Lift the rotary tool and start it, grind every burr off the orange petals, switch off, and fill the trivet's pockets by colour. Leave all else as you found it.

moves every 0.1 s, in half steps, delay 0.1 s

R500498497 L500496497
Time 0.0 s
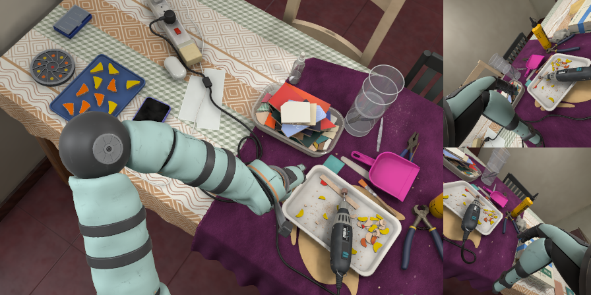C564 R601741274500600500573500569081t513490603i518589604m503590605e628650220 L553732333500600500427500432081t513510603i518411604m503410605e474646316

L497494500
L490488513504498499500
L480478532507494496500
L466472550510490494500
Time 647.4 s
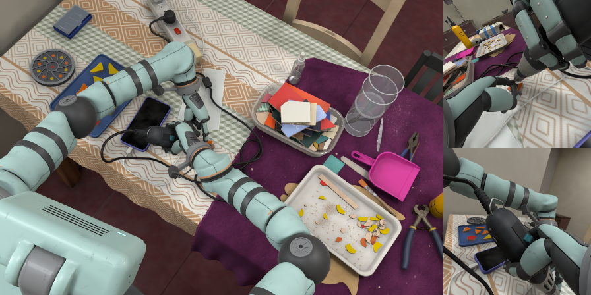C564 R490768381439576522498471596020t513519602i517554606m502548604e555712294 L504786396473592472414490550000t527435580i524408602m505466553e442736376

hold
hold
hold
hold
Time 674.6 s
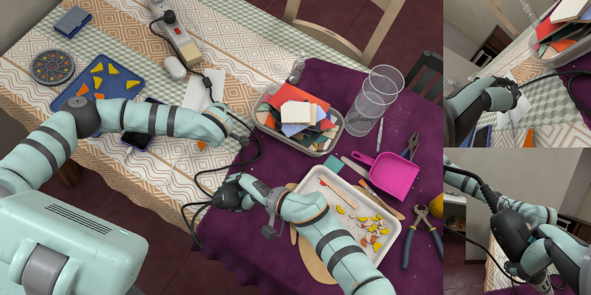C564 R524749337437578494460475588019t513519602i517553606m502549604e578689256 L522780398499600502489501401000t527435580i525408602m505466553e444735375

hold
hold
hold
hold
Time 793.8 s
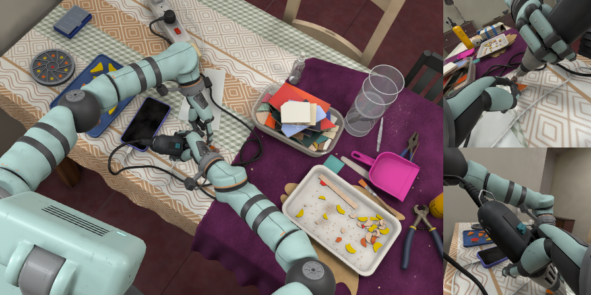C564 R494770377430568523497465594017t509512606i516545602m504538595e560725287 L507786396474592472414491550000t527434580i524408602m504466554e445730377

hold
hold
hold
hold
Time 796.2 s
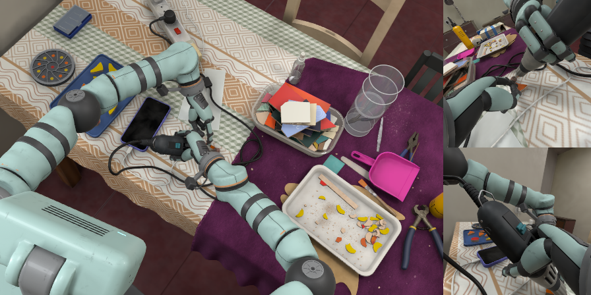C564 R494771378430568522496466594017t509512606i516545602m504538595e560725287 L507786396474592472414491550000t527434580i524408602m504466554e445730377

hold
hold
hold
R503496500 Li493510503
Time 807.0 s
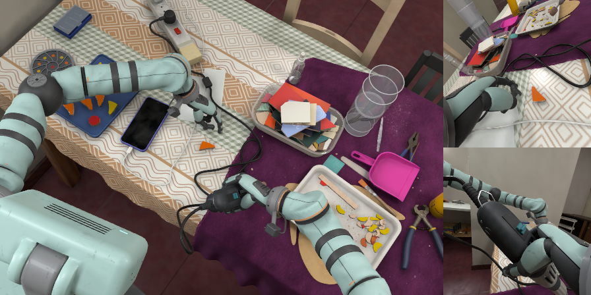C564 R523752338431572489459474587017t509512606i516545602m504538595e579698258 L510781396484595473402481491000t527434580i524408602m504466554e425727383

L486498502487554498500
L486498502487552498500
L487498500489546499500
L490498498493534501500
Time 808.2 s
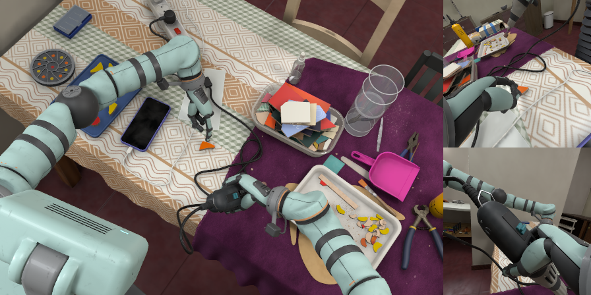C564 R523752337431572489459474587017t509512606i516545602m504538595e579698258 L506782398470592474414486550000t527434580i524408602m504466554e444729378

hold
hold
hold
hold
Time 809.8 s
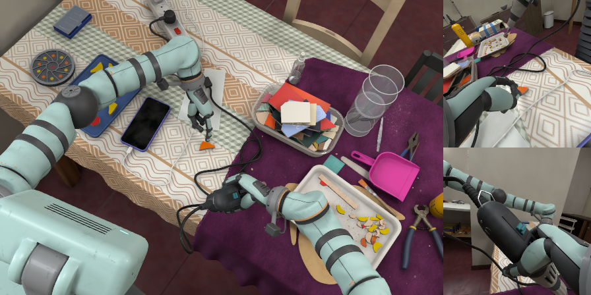C564 R523753338431571490460474588017t509512606i516545602m504538595e579698259 L506782397470592474414486550000t527434580i524408602m504466554e443729378

R475504529501510502500 L499516493
R472504535503512503500 L499514496
R470504536504512502500 L497512497
R470506536504512502500 L496514495
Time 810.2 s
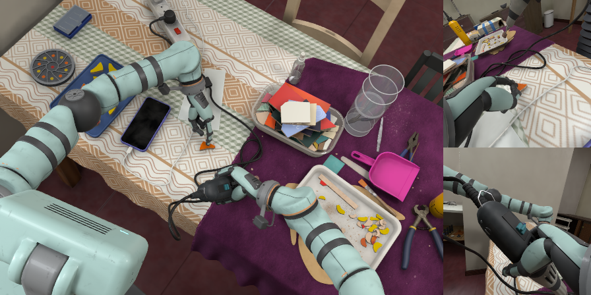C564 R517754346429570496467471590017t509512606i516545602m504538595e577702265 L506786397470592474414486550000t527434580i526407601m504466554e445731376

R471508537503512503500 L496516495
R471506537503512503500
R471506537503512503500
R471506537503512503500 L496512493
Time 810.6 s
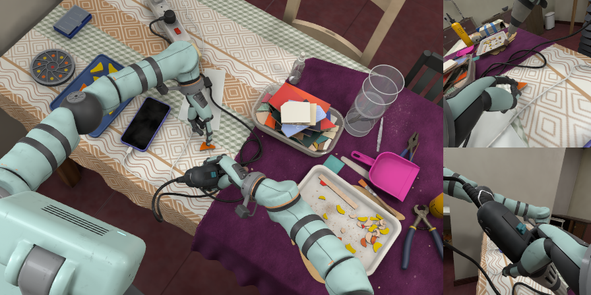C564 R511757354427568503475469592017t509512606i516545602m504538595e574708271 L506787397472592472414489549000t527434580i528406601m504466554e446731376

R471504537503512503500
R470504536503512503500 Li495503502
R473506536503512503500
R478504529504510502500 Li494504503
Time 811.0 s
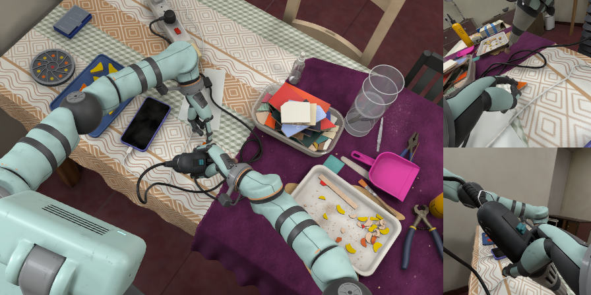C564 R504759363426566510484467593017t509512606i516545602m504538595e571713277 L506787397472592472414489550000t527434580i529403600m504466554e446732376

R483504523503508500500 Li493507503
R486504514 Li492509504
R491504511 Li492510504
R494506508 Li491510504
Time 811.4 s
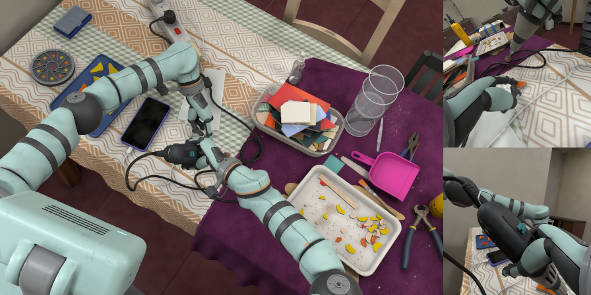C564 R501761368426565514488466593017t509512606i516545602m504538595e568716279 L506787397472592472414489550000t527434580i529402600m504466554e446731376

R492506506 Li491511504
R492504506 Li490512504
R495504507 Li490511504
R494504508 Li490512504
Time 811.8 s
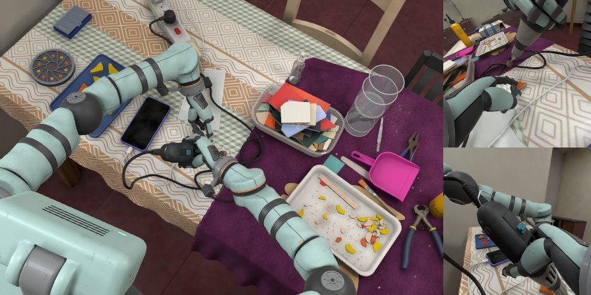C564 R499763370426565515488466593017t509512606i516545602m504538595e567718281 L506787397472592472414489550000t527434580i528403600m504466554e446731376

R494506508 Li490512504
R494506508 Li489513505
R494504508
R494504508 Li489514505
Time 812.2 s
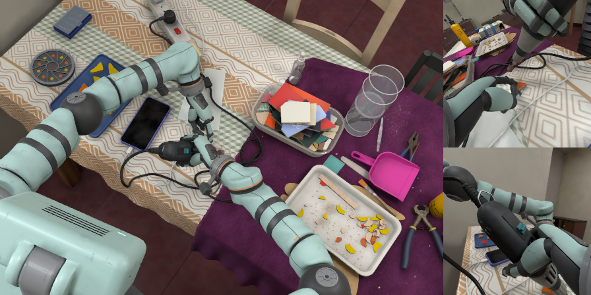C564 R498765371426565515488466593017t509512606i516545602m504538595e565720283 L506787396472592472414489550000t527434580i527403600m504466554e446731376

R494504508 Li489516505
R495502507 Li489517505
R498500504 Li489518505
hold
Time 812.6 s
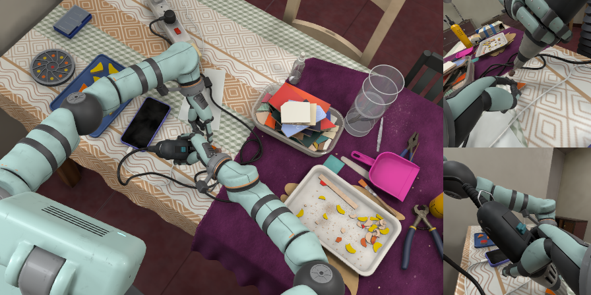C564 R496767373426565515488466593017t509512606i516545602m504538595e563722285 L506787396473592472414490551000t527434580i526404601m504466554e446731376

Li489519505
hold
R500496500
hold
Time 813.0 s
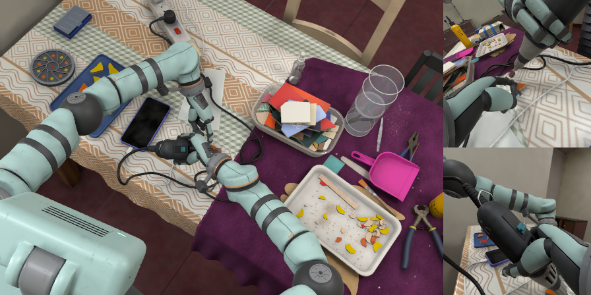C564 R496767373426565515488466593017t509512606i516545602m504538595e563722285 L506786396473592472414490551000t527434580i525405601m504466554e446731376

Li490519504
R501496502
R501496504 Li490520504
Li490520504
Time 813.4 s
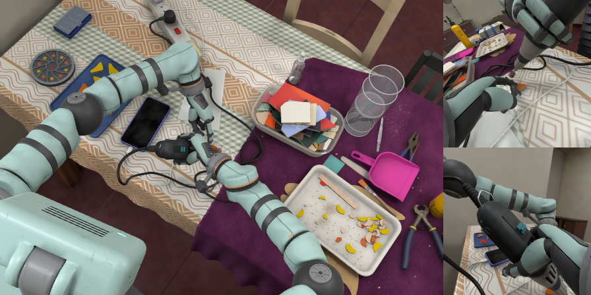C564 R496767373426565515488466593017t509512606i516545602m504538595e563722285 L507786396473592472414490551000t527434580i524406601m504466554e446731376

Li490520504
Li490521504
hold
hold
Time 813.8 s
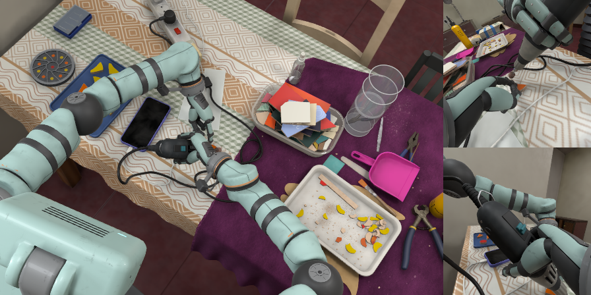C564 R496767374426565515488465593017t509512606i516545602m504538595e563722285 L507786396473592472414490551000t527434580i524407601m504466554e446731376

hold
R501504504499502498500 Li491521505
R501512510497504497500
R499512511
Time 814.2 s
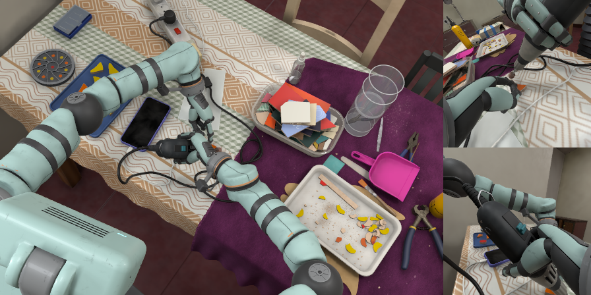C564 R496767374426565515489466593017t509512606i516545602m504538595e562722286 L507786396473592472414490551000t527434580i523407602m504466554e446731376

R498508510 Li492521504
R497504505499502498500 Li492520504
R497500505
R497498503
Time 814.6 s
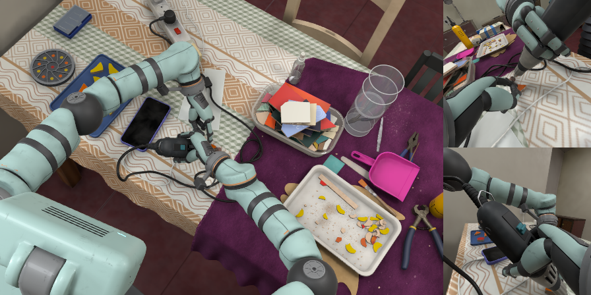C564 R496770376427566516490467594017t509512606i516545602m504538595e560724287 L507786396473592472414490550000t527434580i523408602m504466554e446731376

R497498500
hold
R498496501 Li493520504
hold
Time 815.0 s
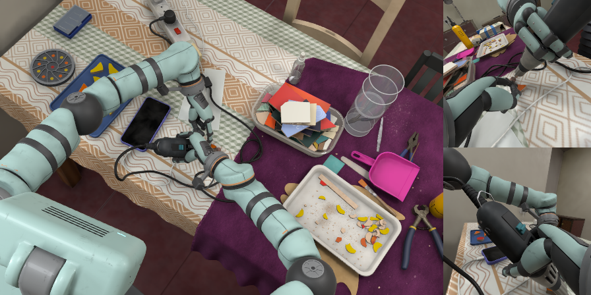C564 R495771376427567516490467594017t509512606i516545602m504538595e560724287 L507786396473592472414490550000t527434580i523408602m504466554e446731376

hold
Li493520503
R500496500500498500500
R503496500500496500500
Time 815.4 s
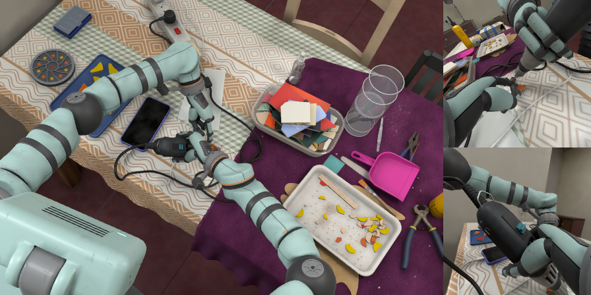C564 R495771376427566516490467594017t509512606i516545602m504538595e560724288 L507786396473592472414490550000t527434580i523408602m504466554e446731376

hold
R500496500499498498500 Li493519503
Li494517503
R501496502
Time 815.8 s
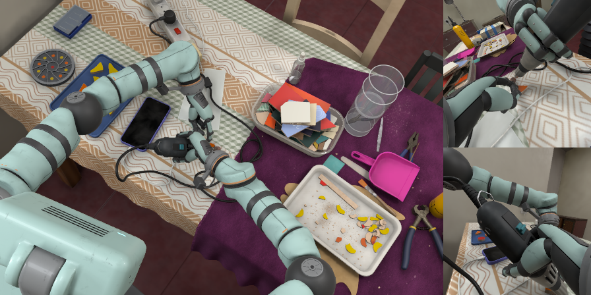C564 R495771376427567514488467594017t509512606i516545602m504538595e560723288 L507786397473592472414490550000t527434580i523412603m504466554e446731376

Li494515503
hold
Li494514502
Li494513502
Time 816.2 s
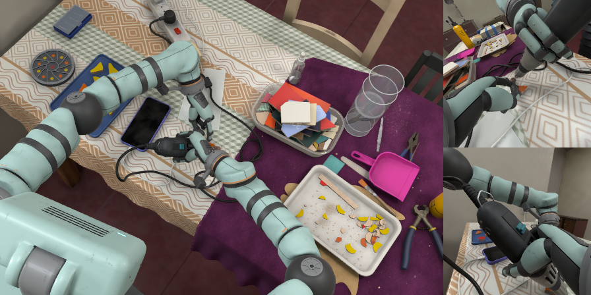C564 R495771376427567514488467594017t509512606i516545602m504538595e560723288 L507786397473592472414490550000t527434580i523413603m504466554e446731376

Li495512502
Li495511503
hold
Li495510503
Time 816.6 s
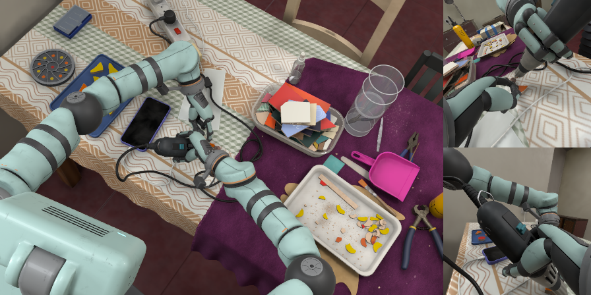C564 R495771376427567514488467594017t509512606i516545602m504538595e560723288 L507786397473592472414490550000t527434580i523412603m504466554e446731376

Li495508502
hold
Li495508502
Li495507502
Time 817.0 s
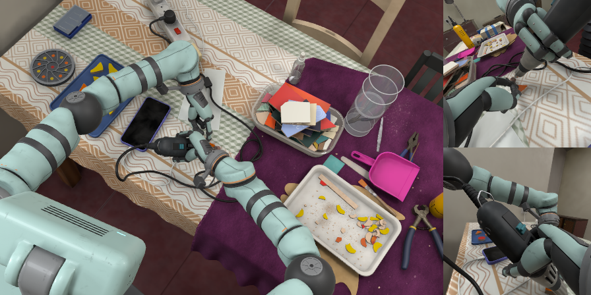C564 R495771376427567514488467594017t509512606i516545602m504538595e560723288 L506786397473592472414490550000t527434580i524411603m504466554e446731376

R502498499 Li495506502
hold
Li494505502
R503496500
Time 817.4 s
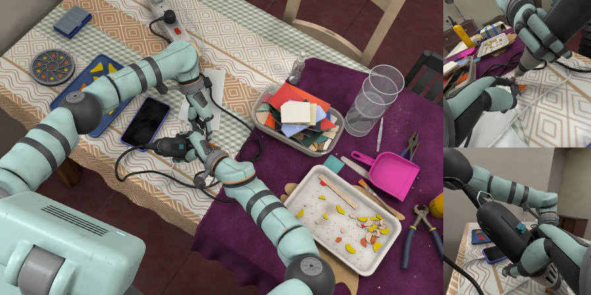C564 R495771376427567514488467594017t509512606i516545602m504538595e560723288 L506786397473592472414490550000t527434580i524410603m504466554e446731376

hold
Li494506502
hold
hold
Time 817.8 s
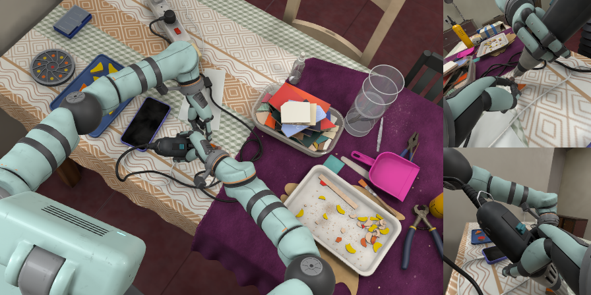C564 R495771376427567514488467594017t509512606i516545602m504538595e560723288 L506786397473592472414490550000t527434580i525407602m504466554e446731376

hold
Li494507502
hold
hold
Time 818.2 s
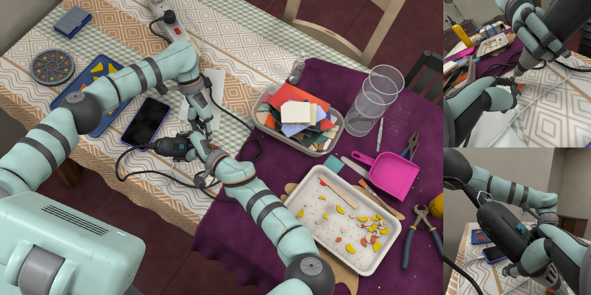C564 R495771376427567514488467594017t509512606i516545602m504538595e560723288 L506786397473592472414490550000t527434580i525406602m504466554e446731376

Li493508502
Li493509502
Li493510502
hold
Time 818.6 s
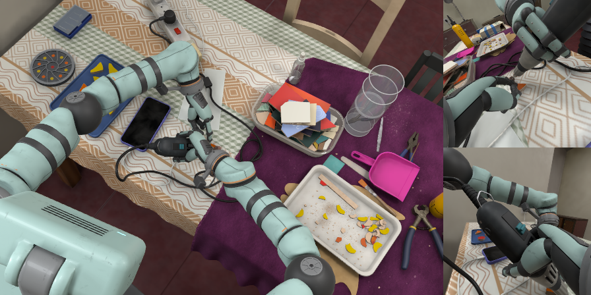C564 R495771376427567514488467594017t509512606i516545602m504538595e560723288 L506786397473592472414490550000t527434580i525406601m504466554e446731376

hold
Li493508503
R500496500500498500500
hold
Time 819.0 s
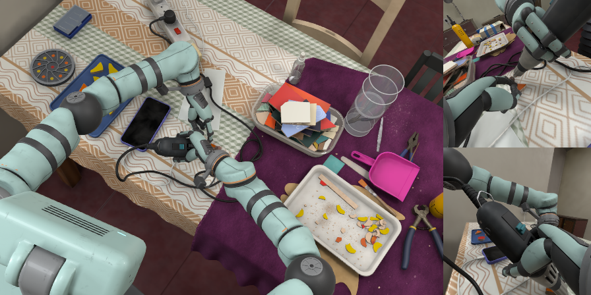C564 R496771376427567514488467594017t509512606i516545602m504538595e560723288 L506786397473592472414490550000t527434580i525407601m504466554e446731376

Li493509503
Li493511504
R503496500
hold
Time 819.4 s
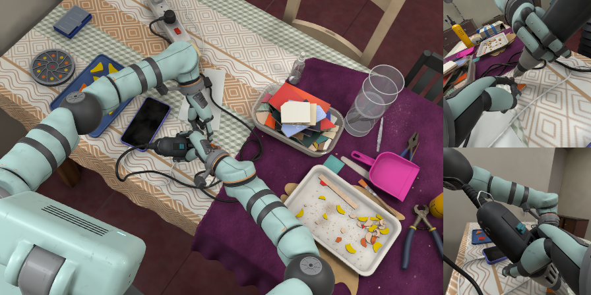C564 R495771377427567514487467594017t509512606i516545602m504538595e560723288 L506786397473592472414490550000t527434580i525406601m504466554e446731376

R502498499 Li492512504
hold
hold
hold
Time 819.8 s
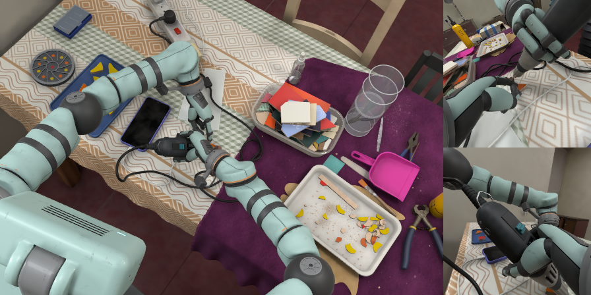C564 R496771377427567514487467593017t509512606i516545602m504537595e560723288 L506786397473592472414490550000t527434580i524407602m504466554e446731376

hold
Li493512503
hold
hold
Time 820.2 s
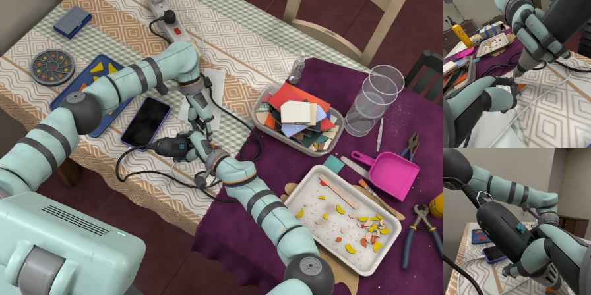C564 R496771377427567514487467593017t509512606i516545602m504537595e560723288 L506786397473592472414490550000t527434580i524407602m504466554e446731376

Li493513503
hold
hold
hold
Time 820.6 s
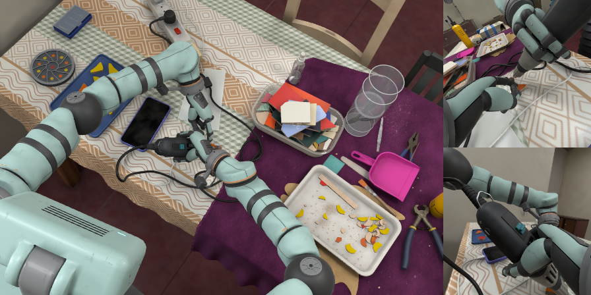C564 R496771377427567514487467593017t509512606i516545602m504537595e560723288 L506786397473592472414490550000t527434580i524407602m504466554e446731376

Li492513504
hold
hold
hold
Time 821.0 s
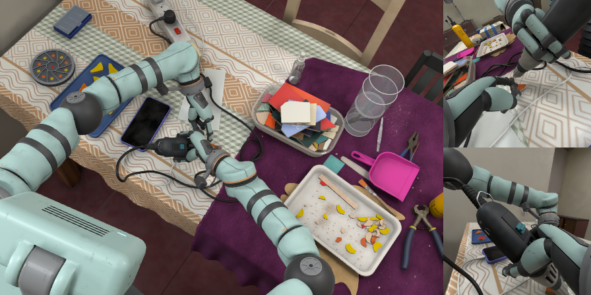C564 R496771377427567514487467593017t509512606i516545602m504537595e560723288 L506786397473592472414490550000t527434580i524407602m504466554e446731376

R503496500
hold
hold
R505494496 Li493513503
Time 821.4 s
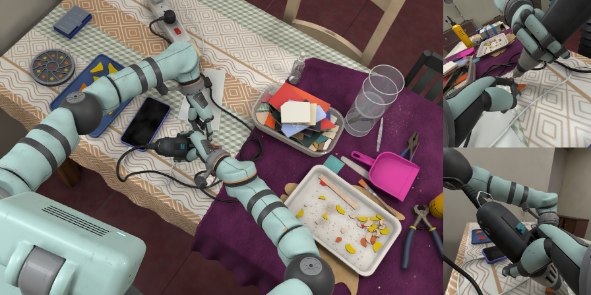C564 R496771377427567514487467593017t509512606i516545602m504537595e560723288 L506786397473592472414490550000t527434580i524407602m504466554e446731376

R511490488
R522484476499496498500
R533476462497492500500 Li493514503
R540468445496488498500
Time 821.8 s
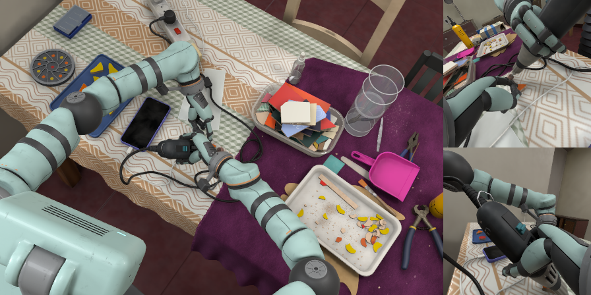C564 R498769374427567513486467593017t509512606i516545602m504537595e562722286 L506786397473592472414490550000t527434580i524407602m504466554e446731376

R548464433495484497500 L493512498
R553462429495482497500 L493502498
R553462429495482497500 L493490498506498508500
R550462429495482497500 L496478498508492506500i494512503
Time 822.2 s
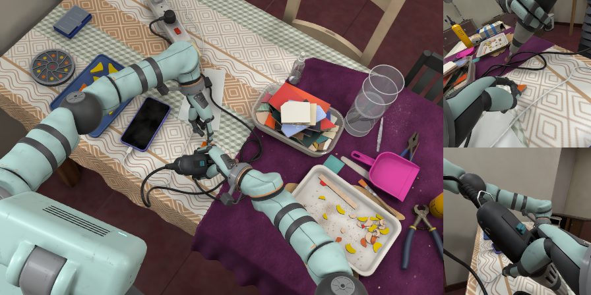C564 R508763360427568504476470592016t509512606i516545602m504537595e571711276 L506786397472592472414489550000t527434580i523409602m504466554e445731376

R547460429495482497500e525460450 L498474494510482505500e465484517
R546460427495482497500e521464451 L504478489513466502500i503494499
R541466434495484497500e515468459 L504486486516452500500i505490498
R529476454496490498500e508478475 L506492485516448500500i506491498
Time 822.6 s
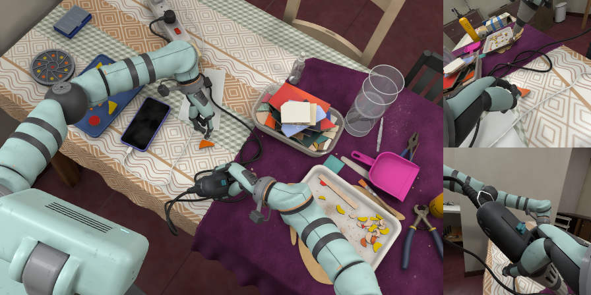C564 R520755343429570492464474589016t509512606i516545602m504537595e578700262 L507782396475593474407483531000t527434580i519417604m504466554e431728382

R518484474497494497500 L507492486514448498500i504493498
R508492488499496498500 L508494488514448498500
R502494496 L510494487514448498500
L508494485516448497500
